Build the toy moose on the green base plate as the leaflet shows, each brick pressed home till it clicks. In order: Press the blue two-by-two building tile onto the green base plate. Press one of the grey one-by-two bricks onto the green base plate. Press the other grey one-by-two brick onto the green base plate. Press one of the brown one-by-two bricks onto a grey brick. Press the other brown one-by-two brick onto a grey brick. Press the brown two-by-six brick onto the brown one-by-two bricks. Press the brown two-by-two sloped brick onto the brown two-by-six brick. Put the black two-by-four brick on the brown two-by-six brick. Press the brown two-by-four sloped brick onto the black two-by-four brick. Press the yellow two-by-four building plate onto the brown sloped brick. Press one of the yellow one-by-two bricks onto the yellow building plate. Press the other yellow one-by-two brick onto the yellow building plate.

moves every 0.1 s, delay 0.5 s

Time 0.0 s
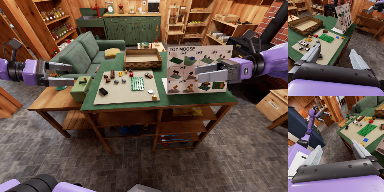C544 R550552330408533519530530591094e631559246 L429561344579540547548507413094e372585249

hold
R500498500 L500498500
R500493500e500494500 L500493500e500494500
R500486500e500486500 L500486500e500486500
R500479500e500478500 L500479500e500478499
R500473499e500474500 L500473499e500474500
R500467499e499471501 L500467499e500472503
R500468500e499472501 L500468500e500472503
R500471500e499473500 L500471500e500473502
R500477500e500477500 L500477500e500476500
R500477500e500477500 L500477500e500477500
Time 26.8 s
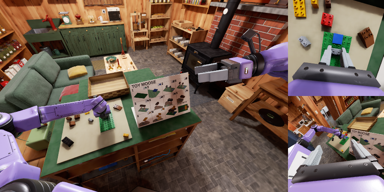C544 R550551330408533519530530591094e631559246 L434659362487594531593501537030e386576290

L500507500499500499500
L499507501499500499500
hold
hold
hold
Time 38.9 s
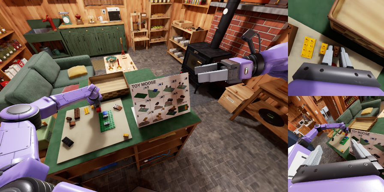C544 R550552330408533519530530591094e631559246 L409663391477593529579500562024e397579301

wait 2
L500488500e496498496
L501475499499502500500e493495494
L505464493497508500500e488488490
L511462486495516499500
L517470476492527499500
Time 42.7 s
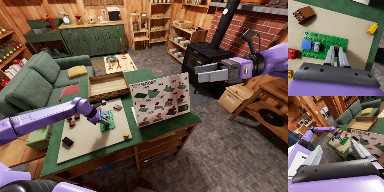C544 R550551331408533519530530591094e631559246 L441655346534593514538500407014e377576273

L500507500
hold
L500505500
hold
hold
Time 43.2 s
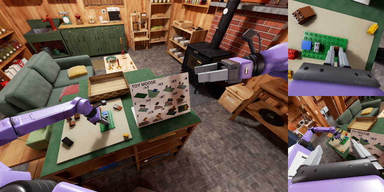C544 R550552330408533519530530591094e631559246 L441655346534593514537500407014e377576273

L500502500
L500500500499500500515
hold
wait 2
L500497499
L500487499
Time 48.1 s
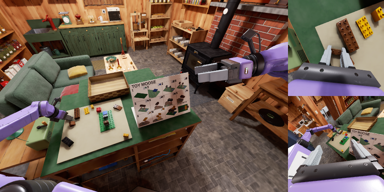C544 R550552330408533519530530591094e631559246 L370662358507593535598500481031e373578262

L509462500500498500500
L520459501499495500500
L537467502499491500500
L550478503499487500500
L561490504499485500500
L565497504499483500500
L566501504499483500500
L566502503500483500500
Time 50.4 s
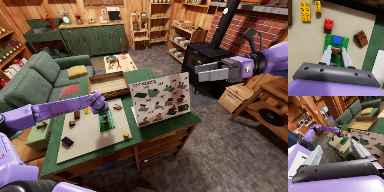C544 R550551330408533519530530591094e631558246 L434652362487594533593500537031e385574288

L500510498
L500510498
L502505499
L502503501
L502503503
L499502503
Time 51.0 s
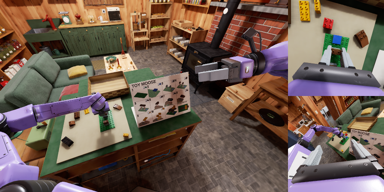C544 R550551330408533519530530591094e631558246 L434654362487594532593500537031e385574288

L497502501500501500500
L499502499
L501503498
L502505498
L501508500499500499500
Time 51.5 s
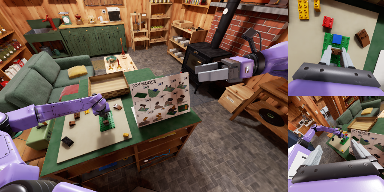C544 R550551331408533519530530591094e631558246 L434654362487593533593500537031e385575289

L500508500
hold
hold
hold
L500503500
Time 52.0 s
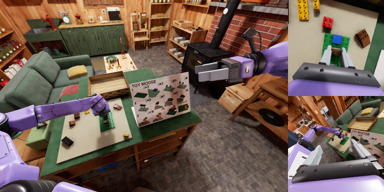C544 R550551331408533519530530591094e631558246 L434655362487593534593500537031e385575289

L500501500500500500515
hold
L500500500
hold
L500496499
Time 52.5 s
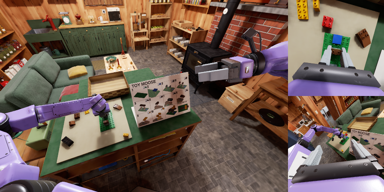C544 R550551331408533519530530591094e630558246 L434655362487593533593500537031e385575289

L500487500
L499475500
L495463501
L488459501
L472468503500499500500
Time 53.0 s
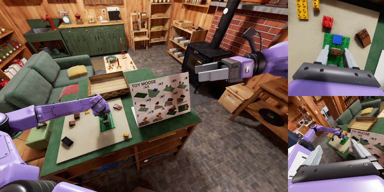C544 R550551330408533519530530591094e631558246 L434655362487593533593500537046e385575288

L455483505500498500500
L442499507500497500500
L437509508500497500503
L436514508
L436515507500498501500
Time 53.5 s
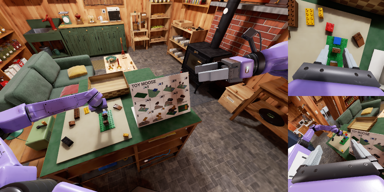C544 R550551330408533519530530591094e630558246 L432643362487593533593500537046e383573285

L437515507500497501500
L439516507
L446516506501498500500
L455515505501498500500
L468516503
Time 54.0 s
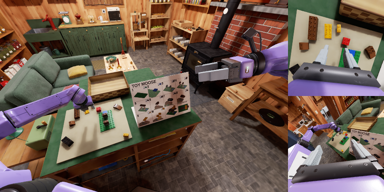C544 R550551330408533519530530591094e631558246 L407643365486593533592499540049e378574275

L479517502
L489513501
L495506501
hold
hold
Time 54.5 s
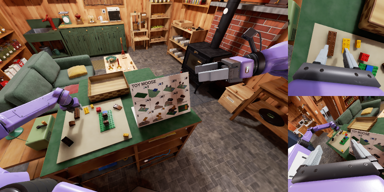C544 R550551330408533519530530591094e631558246 L383650368485593533590499543049e376576270

hold
L500507500
L500514500
L500519499
L501518500
L501513500
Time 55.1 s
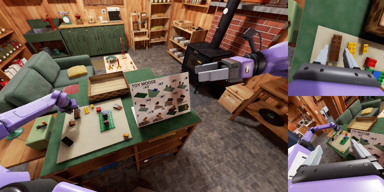C544 R550551330408533519530530591094e631558246 L379654368485593533590500543049e376576271

L500507500
L500503499
hold
hold
L500500500500500500460
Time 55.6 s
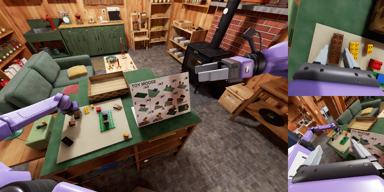C544 R550551330408533519530530591094e631558246 L379660368485593533590500543049e377576273

L500500500500500500460
L500500500500500500463
hold
hold
hold
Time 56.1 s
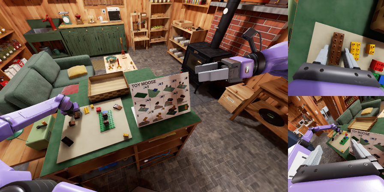C544 R550551330408533519530530591094e631558246 L379661368485593533590500543049e377577274

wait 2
L502488500
L506476499
L520470496
L536472491499501500500
L551478488
L559483486499502500500
L563487486500502500500
L564488485500502500500
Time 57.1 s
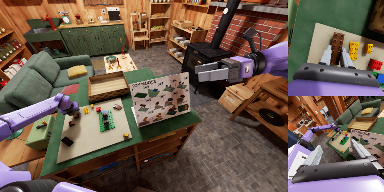C544 R550551330408533519530530591094e631558246 L380658368485593533590500543030e377576272

L564488485500502500500
L563488485500502500500
L560490486499502500500
Re501500500 L555493487499502500500e511496522
L545497489
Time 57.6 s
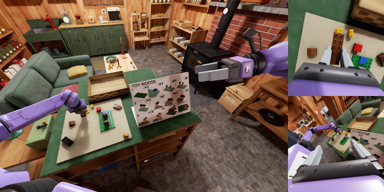C544 R550551330408533519530530591094e631558246 L400649363485593533591500542030e376576271

L534502491500502499500
L523508494
L514512497
L508511498
hold
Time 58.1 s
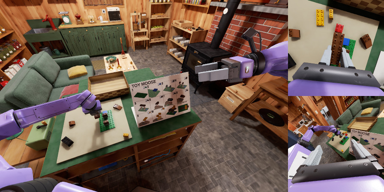C544 R550551330408533519530530591094e631559246 L426644357485593533592501539030e379573279

hold
hold
L498504499
L498508498500501500500
L499509497
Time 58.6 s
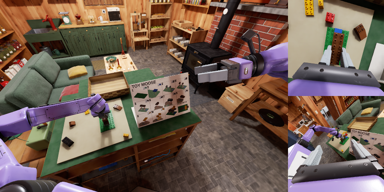C544 R550552330408533519530530591094e631559246 L437648355486593533593500537030e382574284

L501505498
L502502500
L501501502
L499501502
L498501500
L499501499
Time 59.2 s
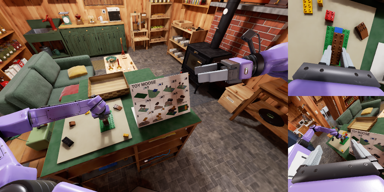C544 R550552330408533519530530591094e631559246 L437650354487593534593500537030e382575284

L502502497
L501506498
L500510499499500500500
L500511500
hold
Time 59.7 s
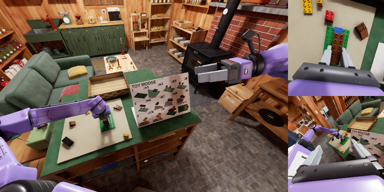C544 R550552331408533519530530591094e631559246 L437650355487593534593500537030e382575285

hold
hold
L499504500
L499501500499500500515
L499500500
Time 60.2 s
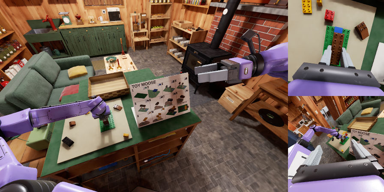C544 R550552331408533519530530591094e631559247 L437651355487593534593500537030e382575285

hold
hold
L501496499
L501486500
L499475500500498500500
L489467499499491498500
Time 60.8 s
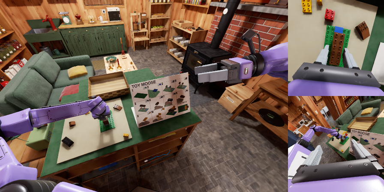C544 R550552330408533519530530591094e631559246 L437652354487593533593500537046e383575284

L477468496497481496500
L464478495496470494500
L455490494495462494500
L450502494494457495500
L449507494494455496503
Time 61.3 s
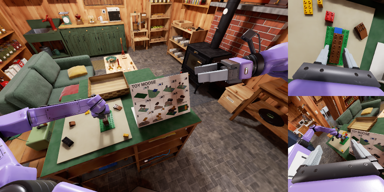C544 R550552330408533519530530591094e631559246 L437648354487593533593500537046e382574284

L449509493495455498500
L449509493496455499500
L449509492497455501500
L448509493498455503500
L449510493498456505500
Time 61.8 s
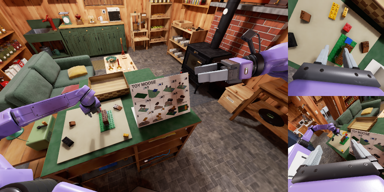C544 R550552330408533519530530591094e631559246 L422639352482596521569497572046e379574277

L449511494498456507500
L453515494499459508500
L459518495499464508500
L470523495500475506500
L482524497500485504500
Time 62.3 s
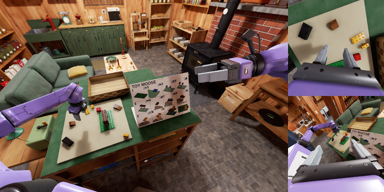C544 R550552330408533519530530591094e631559246 L400643349477597501508501600049e377575275

L492518499500493503500
L497509500
hold
hold
hold
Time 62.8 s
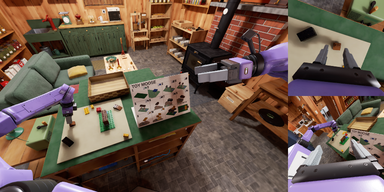C544 R550552330408533519530530591094e631559246 L381650347472594483452501588049e379575277

L501508499500501499500
L501515500
L501521500501501499500
L501519501
L501514500
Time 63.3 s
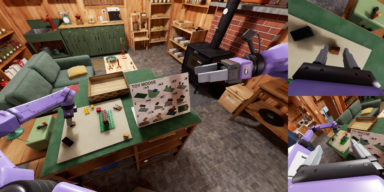C544 R550552330408533519530530591094e631559246 L378655347470594481446500584049e379576279

L501507500
hold
hold
L500500500
L500500500500500500460
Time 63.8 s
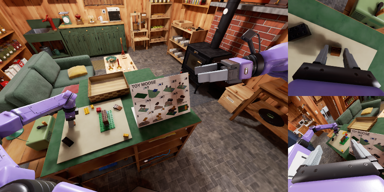C544 R550552330408533519530530591094e631559246 L379662347471594482447500585049e380577281

L500500500500500500460
L500500500500500500463
hold
hold
hold
hold
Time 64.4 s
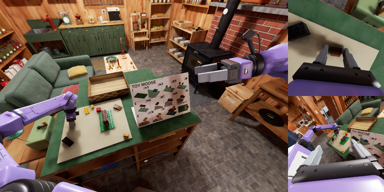C544 R550552330408533519530530591094e631559246 L379662347471594483447500585037e380577281

hold
L501488500500501499500
L505476500500504499500
L519469502500516496500
L533471503500528494500
L545477505500538492500
L549482505500541493500
L550485506501543494500
L550486506502543495500
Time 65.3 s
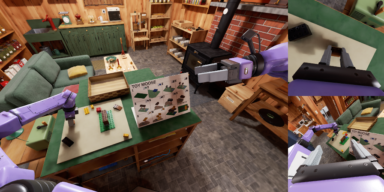C544 R550552330408533519530530591094e631559246 L381656347472595484452500588030e379576278

L550486506502543496500
L550486505503543498500
L550486505503543500500
L550486505504543501500e502499506
Re500497498 L549488505504542503500e504500509
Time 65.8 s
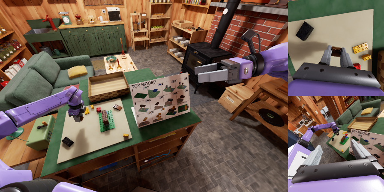C544 R550552330408533519530530591094e631559246 L399649349476597499504502600030e378575276

L547490505505540504500
L541494504505535505500
L534498504504528504500
L524505502503520503500
L516510502502514502500
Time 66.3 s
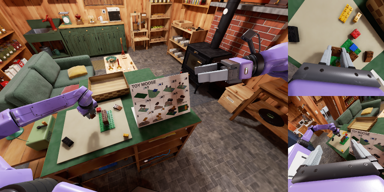C544 R550551330408533519530530591094e631559246 L421642351482597517564498577030e378573277

L508510501
hold
hold
L500500499500500500500
hold
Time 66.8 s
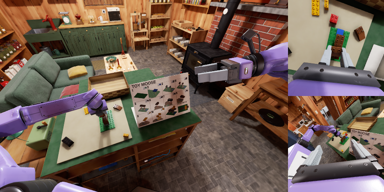C544 R550552330408533519530530591094e631558246 L436641353487594530591499541030e381573282

hold
L499505499
L499509498500501500500
L500509497
L502505498
L502502500
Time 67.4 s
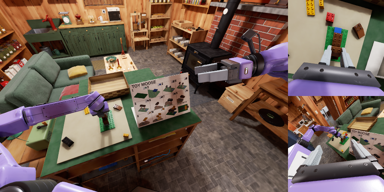C544 R550552330408533519530530591094e631558246 L437643353488594531593500537030e382573283

L501502503
L499502502
L497501501
L499501498
L502502497
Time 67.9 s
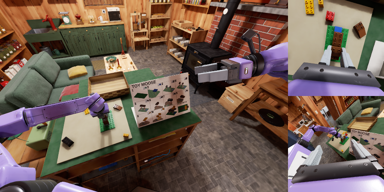C544 R550552330408533519530530591094e631558246 L437645353488594532593500536030e381574283

L502506498
L501510499499500500500
L500511500
hold
hold
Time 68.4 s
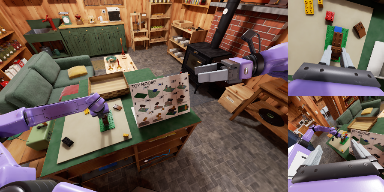C544 R550552330408533519530530591094e630558246 L437646353488594532593499536030e381574283

hold
L500504500
L500501500499500500515
L500500500
hold
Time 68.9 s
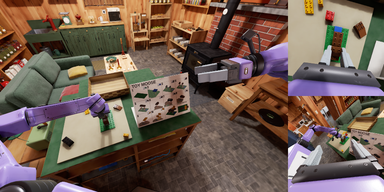C544 R550552331408533519530530591094e630559246 L437647354488594532593500536030e382574284

hold
L500497499
L500488499
L499477499
L497465498500499500500
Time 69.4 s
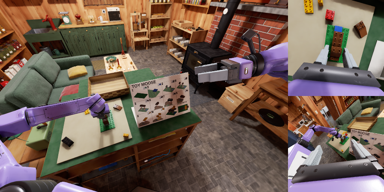C544 R550552330408533519530530591094e631558245 L437647353488594531593500536045e382574283

L492460494500496500500
L480470484500491499500
L466486474499486499500
L456504466498482499500
L452515463498480499503
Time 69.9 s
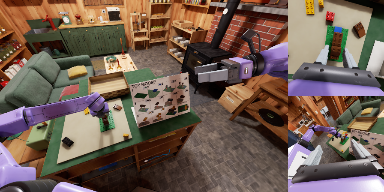C544 R550552330408533519530530591094e631558245 L437642353488594531593500536045e381573282

L451521463498479499500
L451523463499479500500
L452523463499479500500e493511448
L452523463499480501500
L453522464499480501500
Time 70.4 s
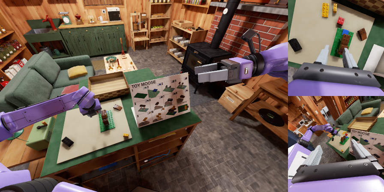C544 R550552330408533519530530591094e630558246 L428633345485595529587499549045e376574271

L455522465499481501500
L461521470500484501500
L469520476500487501500
L478520483500491501500
L485519488500493501500
